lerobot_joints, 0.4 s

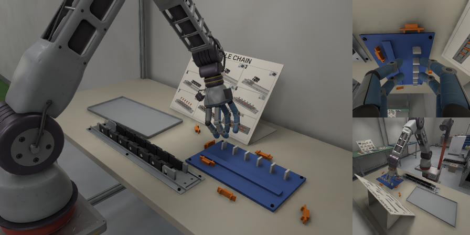R joints 2 32 104 -32 48 21, 840 -115 923, -1 -39 -92, 100 0 -1, 32, tips 18 -24 146, 18 24 146, -18 24 146, -18 -24 146. Torso joints 378. Base. Camera 154 -574 1341, 64 64 -42, 71 -70 3
{"j1.pos": 1.7, "j2.pos": 31.9, "j3.pos": 104.2, "j4.pos": -31.9, "j5.pos": 48.2, "j6.pos": 20.7, "grip.pos": 26, "thumb_x.pos": 18.2, "thumb_y.pos": -24.2, "thumb_z.pos": 146.5, "index_x.pos": 18.4, "index_y.pos": 24.2, "index_z.pos": 146.2, "middle_x.pos": -18.4, "middle_y.pos": 24.1, "middle_z.pos": 146.1, "ring_x.pos": -18.4, "ring_y.pos": -24.0, "ring_z.pos": 146.4, "t1.pos": 378.4, "forward.pos": 0.0, "left.pos": 0.0, "turn_left.pos": 0.0}

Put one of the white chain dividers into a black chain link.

{"j1.pos": 1.0, "j2.pos": 35.4, "j3.pos": 102.4, "j4.pos": -35.6, "j5.pos": 47.3, "j6.pos": 24.1, "grip.pos": 26, "thumb_x.pos": 18.2, "thumb_y.pos": -24.0, "thumb_z.pos": 146.7, "index_x.pos": 18.4, "index_y.pos": 24.2, "index_z.pos": 147.2, "middle_x.pos": -18.4, "middle_y.pos": 24.1, "middle_z.pos": 147.1, "ring_x.pos": -18.4, "ring_y.pos": -23.7, "ring_z.pos": 146.7, "t1.pos": 378.4, "forward.pos": 0.1, "left.pos": 0.1, "turn_left.pos": 0.0}
